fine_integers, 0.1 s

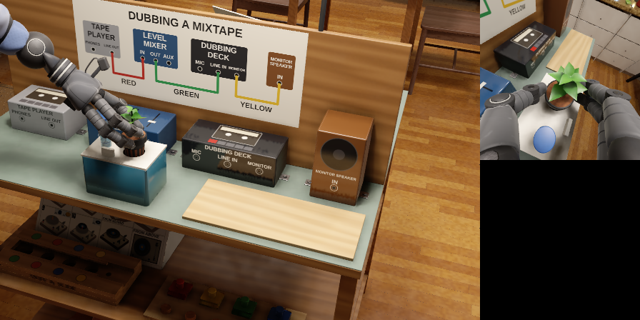R 798 -10 157, 57 -52 -64, -56 -81 16, 47, tips 0 -36 176, 15 30 177, -15 37 178. Base. Camera 271 -1103 841, 51 68 -53, 81 -58 4
79772,-966,15721,24556,-6697,10541,4671,0,-3560,17584,1517,3032,17657,-1517,3688,17797,0,0,0

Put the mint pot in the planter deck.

79745,-891,14132,24586,-6687,10546,3194,0,-2649,17379,1517,2879,17613,-1517,2635,17587,-2,15,-1
